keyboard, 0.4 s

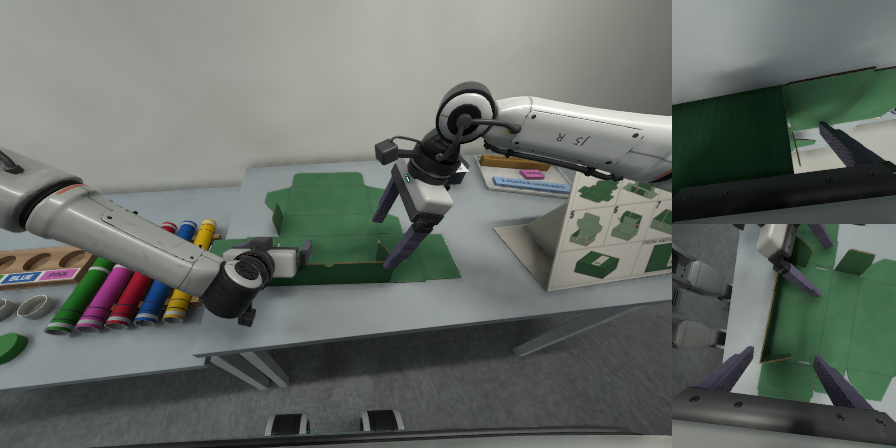R 101 363 296, -23 97 0, -7 -2 100, 110. L -138 448 349, 2 62 79, -100 0 2, 127. Base. Camera 468, 0 73 68, 100 0 0

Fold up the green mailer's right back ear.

R> d48 r7 w31 i5 q27 l5 x67
